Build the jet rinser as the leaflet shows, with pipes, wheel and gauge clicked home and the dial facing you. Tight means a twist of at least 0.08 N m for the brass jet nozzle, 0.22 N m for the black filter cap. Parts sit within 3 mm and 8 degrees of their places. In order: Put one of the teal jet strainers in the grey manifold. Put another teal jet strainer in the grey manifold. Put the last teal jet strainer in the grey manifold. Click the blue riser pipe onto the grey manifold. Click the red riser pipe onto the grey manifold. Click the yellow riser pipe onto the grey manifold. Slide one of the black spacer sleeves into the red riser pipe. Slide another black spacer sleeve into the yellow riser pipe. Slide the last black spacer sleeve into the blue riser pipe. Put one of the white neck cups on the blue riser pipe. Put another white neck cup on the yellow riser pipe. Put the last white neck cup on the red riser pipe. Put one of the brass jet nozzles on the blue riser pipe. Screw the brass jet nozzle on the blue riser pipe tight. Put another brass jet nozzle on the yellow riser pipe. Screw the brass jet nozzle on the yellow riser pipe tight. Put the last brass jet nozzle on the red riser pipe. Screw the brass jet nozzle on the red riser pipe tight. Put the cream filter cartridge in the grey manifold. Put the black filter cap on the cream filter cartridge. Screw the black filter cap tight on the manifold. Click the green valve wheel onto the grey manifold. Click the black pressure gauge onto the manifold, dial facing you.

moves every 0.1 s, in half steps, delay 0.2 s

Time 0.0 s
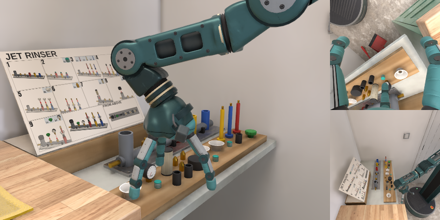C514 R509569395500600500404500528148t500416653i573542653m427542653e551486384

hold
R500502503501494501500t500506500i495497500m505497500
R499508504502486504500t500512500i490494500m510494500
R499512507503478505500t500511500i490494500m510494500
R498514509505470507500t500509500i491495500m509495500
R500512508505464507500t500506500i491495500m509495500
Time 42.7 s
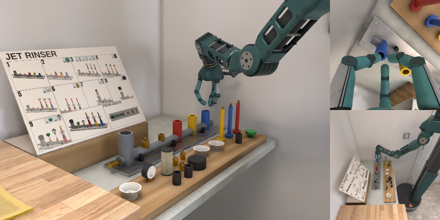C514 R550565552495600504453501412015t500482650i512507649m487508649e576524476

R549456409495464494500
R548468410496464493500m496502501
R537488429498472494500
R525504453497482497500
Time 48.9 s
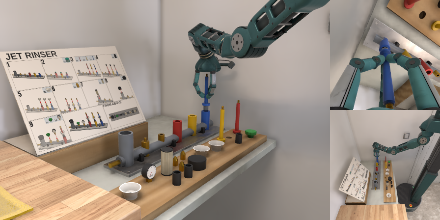C514 R547561560500600496439497421006t500491651i510506652m488507651e568507489

R500522500i460480460m540479461
R500528500i460480460m540479461
R500530500i460480460m540479461
R500528500i460480460m540480461
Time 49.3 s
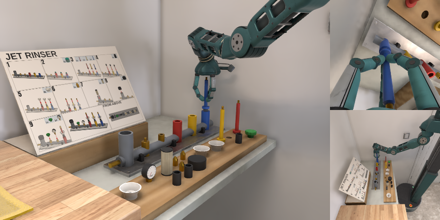C514 R547566560500600496439497421006t500491651i510506652m488507651e568507490

R500528497i460480461m540480462
R500534497i460480462m540480463
R499536498t500530477m538478464
R500538500
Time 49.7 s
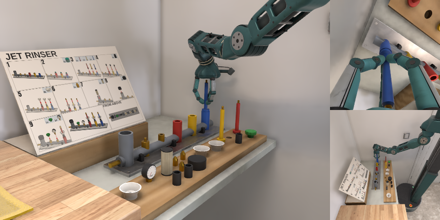C514 R547567560499600498439498421006t500492651i510506651m488507651e567506490

R499538498497500500500
R499538498
hold
hold
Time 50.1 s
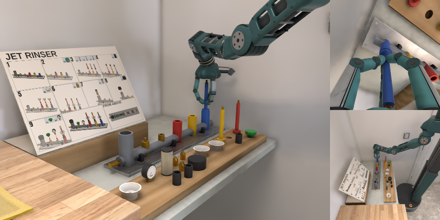C514 R547567560499600498439498421006t500492650i510506651m488507651e568507490

R499526498
R499512498
R500504500
R499496498
R499494498
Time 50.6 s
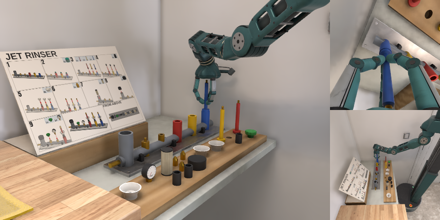C514 R547567560499600497439497421006t500492650i510506651m488507651e568508489

hold
hold
Rt500524484i468482473m531482475
R498496501500498500500t500509495i488493493m512493493
Rt500499500i500500501m500500501
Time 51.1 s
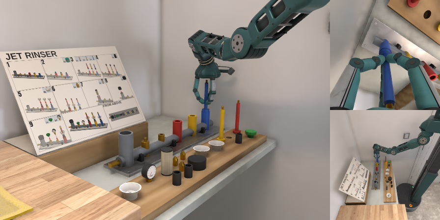C514 R547567560499600497439497421006t500491651i510506652m488507651e568508489

R500496500500498500500i501500500m499500500
Rt500499499i501500499m499501499
R500496500500498500500t500499499i501500499m499501499
R500474500500500500500t500494500i504502499m496503500
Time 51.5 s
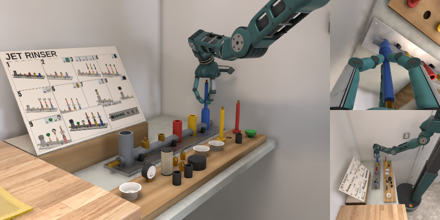C514 R547566560500600497440497420012t500489651i513507653m486508652e568508489

R500448500500504500500t500491501i506503500m494503501
R500418500i505503500m496502501
R500402497m499501500
R502406499i501500500
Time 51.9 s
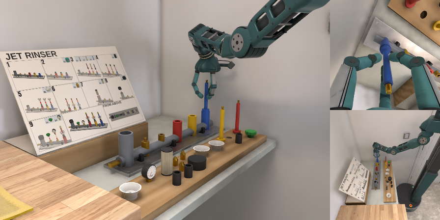C514 R547557560499600497439497421024t500481652i518510652m481511652e568507490

R506426495499504498500
R520450483499514498500
R537472469502524499500
R558494451502528499500
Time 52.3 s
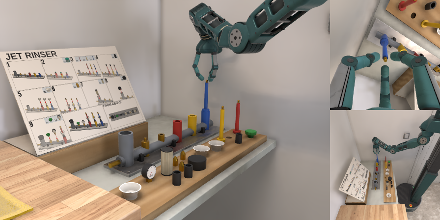C514 R548541558500600497436498423025t500479652i519511652m482511652e567504491

R573506441502524499500
R579520436502506499500
R577532436502486499500
R567544443500472497500
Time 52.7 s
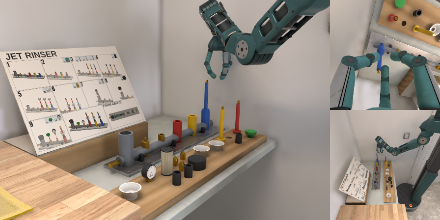C514 R562541548499600499426499433025t500479652i519511652m482511652e574516484

R554548455499466498500
R535552470500472500500
R520548483500482500500
R508532494
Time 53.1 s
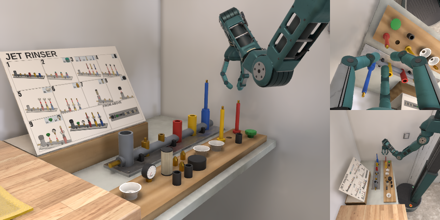C514 R573550538500600500441500420025t500479652i519511652m482511652e583528472

hold
hold
R500500500
R500502500
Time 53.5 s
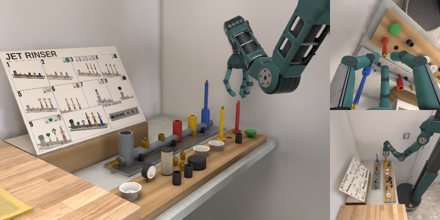C514 R574555537500600500443500418025t500479652i519511652m482511652e585530469

R500512500
R498524501
R498542501
R498558501
R500578500
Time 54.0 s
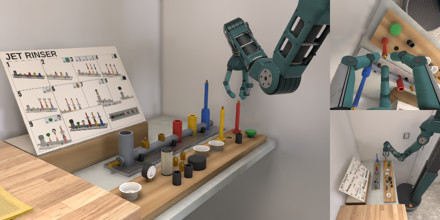C514 R574558537500600500443500418025t500479652i519511652m482511652e585531468

R500586500
R502578499
R500560500
R500542500
